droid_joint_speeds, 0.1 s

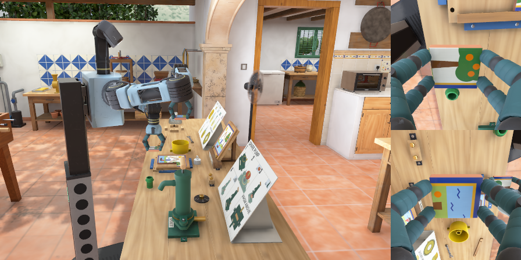R joints 104 50 -88 120 -76 96 96, 389 -147 356, 0 0 -100, -91 42 0, 52, tips 19 -34 131, 19 35 131, -19 34 131, -19 -34 131. L joints 57 15 -85 117 -120 100 73, 288 -21 160, 0 0 -100, 91 -42 0, 52, tips 18 34 131, 19 -35 131, -19 -34 131, -19 34 131. Torso joints 799. Base. Camera -173 -1456 706, 42 86 -29, 90 -44 1

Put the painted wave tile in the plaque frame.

[0.00, 0.00, 0.00, -0.01, 0.00, 0.00, -0.01, 0.66, 0.000, 0.000, 0.000, 0.000, 0.000, 0.000, 0.000, 0.000, 0.000, 0.000, 0.000, 0.000, 0.00, 0.00, 0.00, -0.01, 0.00, 0.00, -0.01, 0.67, 0.000, 0.000, 0.000, 0.000, 0.000, 0.000, 0.000, 0.000, 0.000, 0.000, 0.000, 0.000, 0.000, 0.055, 0.132, 0.14]
